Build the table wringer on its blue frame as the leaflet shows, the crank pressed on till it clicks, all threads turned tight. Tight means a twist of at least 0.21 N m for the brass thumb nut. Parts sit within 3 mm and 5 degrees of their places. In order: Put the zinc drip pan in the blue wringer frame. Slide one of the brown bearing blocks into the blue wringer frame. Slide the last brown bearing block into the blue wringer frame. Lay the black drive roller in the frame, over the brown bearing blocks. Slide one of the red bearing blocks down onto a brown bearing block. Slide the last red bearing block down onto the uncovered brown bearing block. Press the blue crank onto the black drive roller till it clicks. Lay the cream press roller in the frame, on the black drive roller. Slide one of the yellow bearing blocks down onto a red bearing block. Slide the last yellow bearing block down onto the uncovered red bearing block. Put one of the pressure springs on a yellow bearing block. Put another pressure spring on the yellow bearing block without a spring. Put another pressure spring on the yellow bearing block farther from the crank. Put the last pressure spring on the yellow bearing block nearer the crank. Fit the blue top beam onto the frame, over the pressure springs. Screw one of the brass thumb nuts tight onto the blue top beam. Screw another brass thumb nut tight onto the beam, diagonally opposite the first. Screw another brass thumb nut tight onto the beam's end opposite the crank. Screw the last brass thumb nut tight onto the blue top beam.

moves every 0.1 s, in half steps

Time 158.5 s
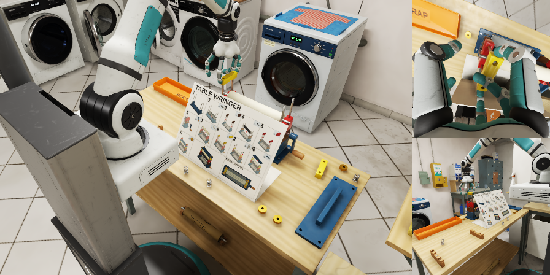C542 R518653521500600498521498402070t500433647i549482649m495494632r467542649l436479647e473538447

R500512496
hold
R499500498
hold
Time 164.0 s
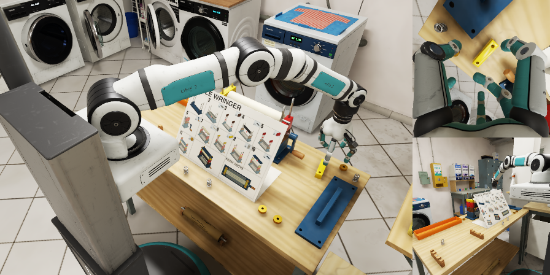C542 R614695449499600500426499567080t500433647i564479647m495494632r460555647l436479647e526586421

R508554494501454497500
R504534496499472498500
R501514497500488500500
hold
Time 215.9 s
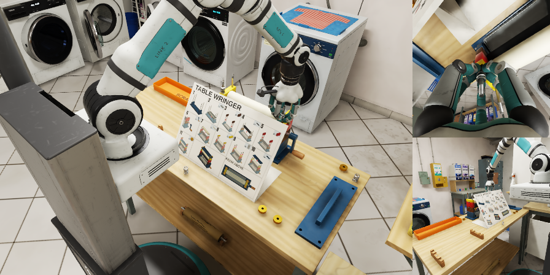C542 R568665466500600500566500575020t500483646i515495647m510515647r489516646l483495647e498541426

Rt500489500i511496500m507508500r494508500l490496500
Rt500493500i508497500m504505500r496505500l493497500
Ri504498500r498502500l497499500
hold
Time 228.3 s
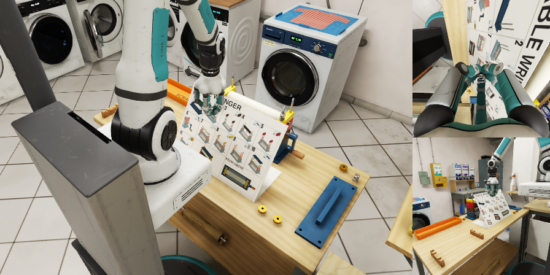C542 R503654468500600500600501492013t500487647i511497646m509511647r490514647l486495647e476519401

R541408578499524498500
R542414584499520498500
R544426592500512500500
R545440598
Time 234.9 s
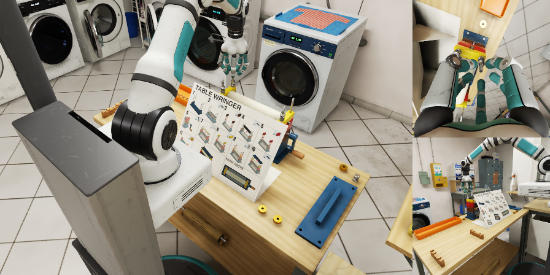C542 R527649525500600500597500522036t500474647i525492647m515521647r484521647l475492646e491545438

R544458476495498498500
R570476465494496496500
R593486454492496497500
R607486446492496497500
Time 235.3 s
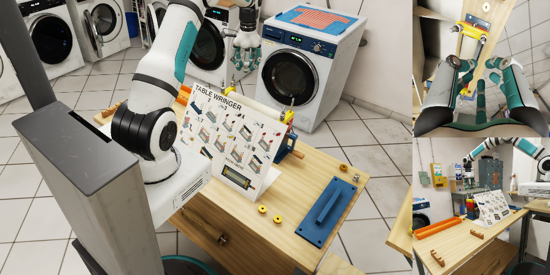C542 R541642518502600496597499525036t500474647i525492647m515521647r484521647l475492646e496545435

R614488441491500496500
R615492438490504494500
R613502435491514496500
R611512431493526495500
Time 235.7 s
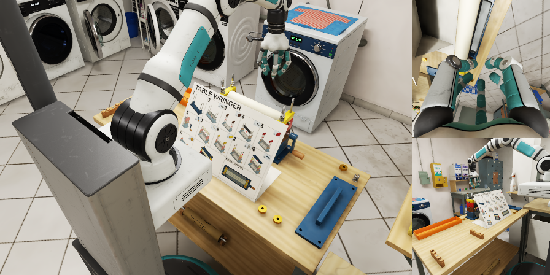C542 R566641505504599489598498521036t500474647i525492647m515521647r484521647l475492646e506549433

R607522429495538494500
R603530424496548493500
R596542423498558492500
R590550421498568492500
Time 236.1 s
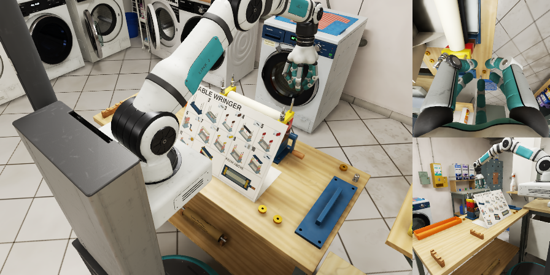C542 R589648490503599484599494485036t500474647i525492647m515521647r484521647l475492646e518556429

R585558420499578489500
R580566418499586489500
R575570418501584488500
R573572419501578488500
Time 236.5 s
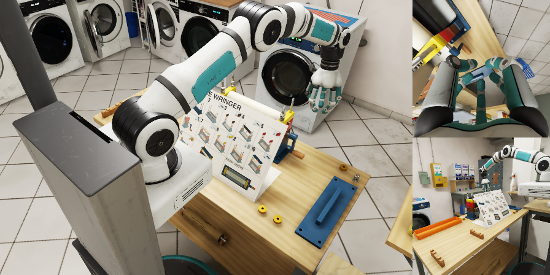C542 R607663472500598482571488431036t500474647i525492647m515521647r484521647l475492646e530567425

R570572420501568488500
R568576421504556489500
R568578421508538489500
R565580420511524490500
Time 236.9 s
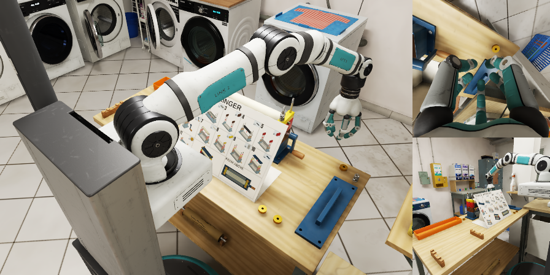C542 R622680455500599485535486407036t500474647i525492647m515521647r484521647l475492646e540579417

R563580424513508491500
R558578428513496491500
R549570437513486489500
R539558449513480489500
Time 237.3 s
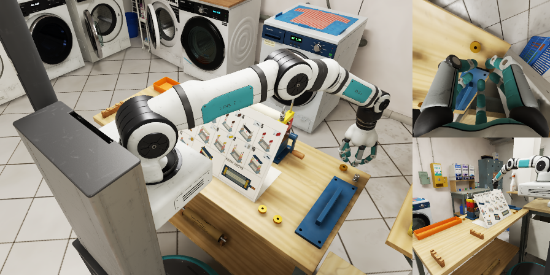C542 R636697440506600495535493406036t500474647i525492647m515521647r484521647l475492646e546590408

R526542462509480491500
R517526476505484493500
R508512489
hold
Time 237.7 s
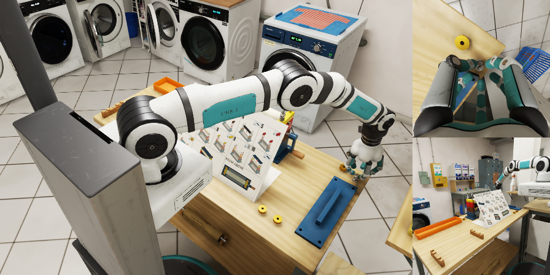C542 R640704434510599501545496411036t500474647i525492647m515521647r484521647l475492646e548594404

hold
hold
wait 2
R494496501
hold
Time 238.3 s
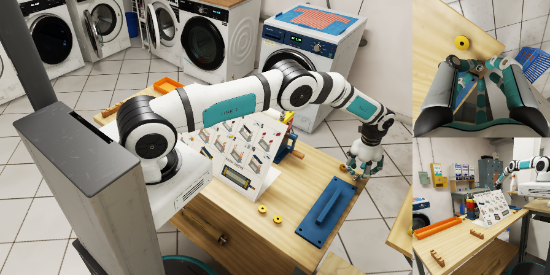C542 R640704435511599501545496411036t500474647i525492647m515521647r484521647l475492646e548593404

hold
hold
R496508497500498500500
R498520496
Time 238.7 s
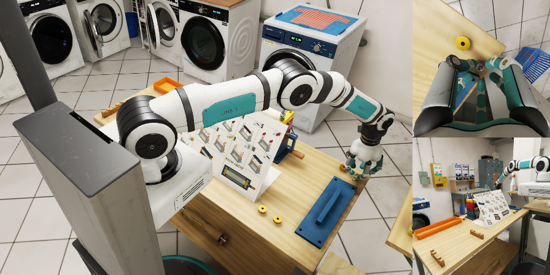C542 R640705435511599501545496411036t500474647i525492647m515521647r484521647l475492646e548593404

R498532496
R498538496
R496532497
R497522499
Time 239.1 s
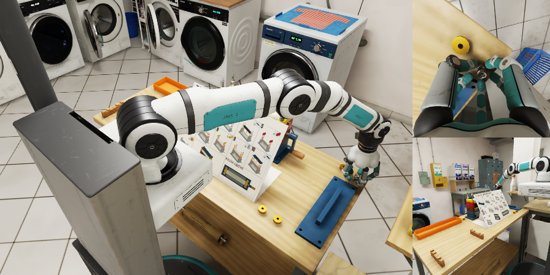C542 R640712434510599500545496411036t500474647i525492647m515521647r484521647l475492646e549600404

R497510499
R497502499
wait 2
Rt500502500i498501500m499498500r502498500l501500500
Rt500505500i495502500m497496500r503496500l504501500
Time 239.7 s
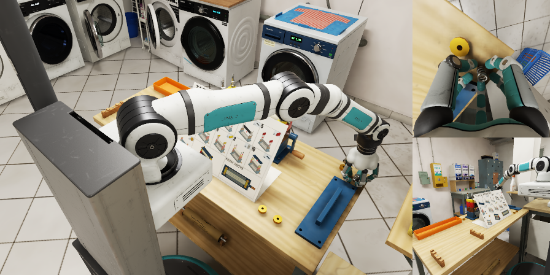C542 R640714434511599501545496411036t500474647i524492647m515521647r485521647l475492646e549602404

Rt500505500i494501500r504496500
Rt500505500i494501500m496496500r504495500l505501500
Rt500505500i494502500m496496500r504495500l505501500
Rt500505500i494502500m497495500r503495500l505501500
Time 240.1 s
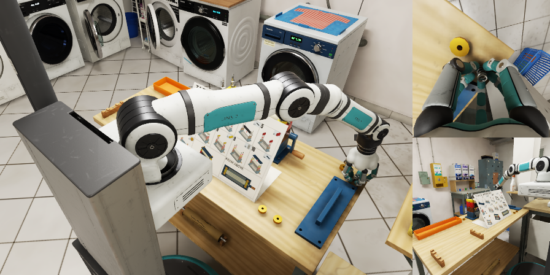C542 R640714434511599501545496411023t500481647i518494647m511516647r489516647l480493647e549602404

Rt500505500i494502500m497495500r504495500l505502500
Rt500505500i494502499m497495499r504495499l505502500
Ri499501499m496495500r501499499l505502500
Rt500502499i496501498m499498499r502497498l501501499
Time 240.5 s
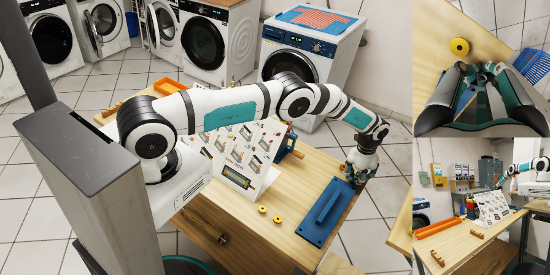C542 R640714434511599501545496411015t500485648i515495648m509512647r491513648l484495647e549602404

Rt500506497i490503495m495494496r506492495l506502496
Rt500510494i485505491m492489491r510487491l512504492
R497494499t500512493i482506489m490486489r512484489l516505491
R497480499
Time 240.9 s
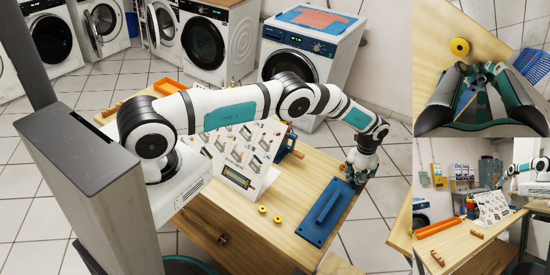C542 R640714434511599501545496411013t500486647i513495647m508511647r491513647l485495646e549601404

R499458498501498502500i484507491m491487491
R498432496501494502500r511485490l515504491
R499414494500486504500
R499394489500472509500
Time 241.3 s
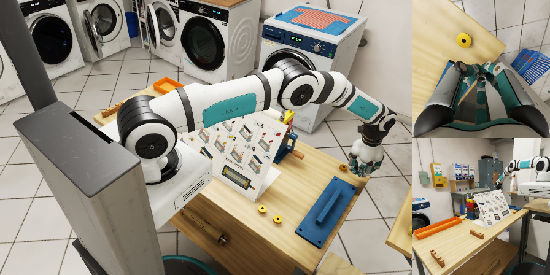C542 R640701434509600501550497414013t500486647i513495647m508511647r491512647l486495646e548591404

R496386488501458511500
R480382501504452512500
R459388516502450513500
R437398536501454511500
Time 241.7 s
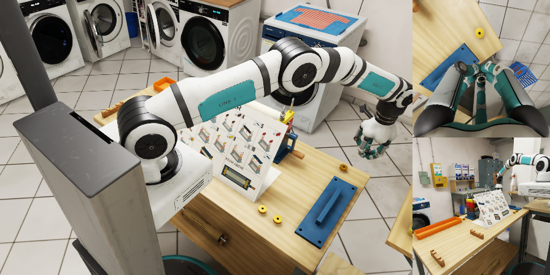C542 R636676434500600504576503435013t500486647i513495647m508511647r491512648l486495646e545576402

R420410551503458510500
R411420558502464508500
R406428563502468508500
R404434568503470505500
